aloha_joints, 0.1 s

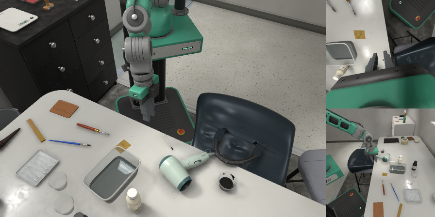R joints 23 -9 52 90 -7 38 117, 477 -138 124, 16 4 -99, -70 71 -9, 22. Torso joints 531. Camera 1061 -261 838, -63 19 -75, 28 96 1
[0.402, -0.151, 0.911, 1.578, -0.128, 0.665, 2.039, 0.20, 0.531]

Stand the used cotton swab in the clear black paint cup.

[0.327, -0.049, 0.939, 1.533, -0.110, 0.567, 2.492, 0.20, 0.531]
